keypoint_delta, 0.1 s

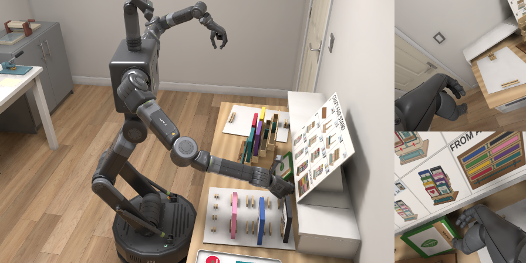R 360 1075 1166, 23 51 83, 77 42 -47, 30, tips 15 24 125, 24 69 125, 6 69 125, -10 40 66, -21 39 59. L 109 768 1935, 0 100 0, -100 0 3, 16, tips 15 -31 124, 24 -62 126, 6 -63 125, -10 -40 66, -21 -39 60. Base. Camera 1128, -1 57 82, 100 1 0

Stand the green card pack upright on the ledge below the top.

R501501507496499502503503497t500500500i500500500m500500500r500500499l500500500 L500500500505500500496500500t500500500r500500500l500501500 B500500500
